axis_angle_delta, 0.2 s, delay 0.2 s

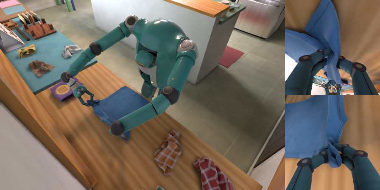R 542 -124 846, -20 59 -78, 98 7 -20, 0, tips 0 -5 142, 12 9 145, -12 7 145. L 546 153 845, -20 -49 -85, 98 -6 -20, 0, tips 0 1 141, 12 -6 145, -12 -7 145. Base. Camera 805 662 1761, -46 -48 -74, -72 70 0

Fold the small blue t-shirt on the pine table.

right position: -0.3 0.0 0.2; rotation: -0.20 -0.98 -0.03 0.2; gripper: 0.0; thumb: 0.0 2.1 -1.3; index: 0.0 -2.0 -1.0; middle: 0.0 -1.9 -1.0
left position: -0.2 0.1 0.2; rotation: -0.10 -0.99 0.12 0.2; thumb: 0.0 -1.8 -1.2; index: 0.0 1.7 -0.9; middle: 0.0 1.9 -1.0
base: -0.1 0.0 0.1
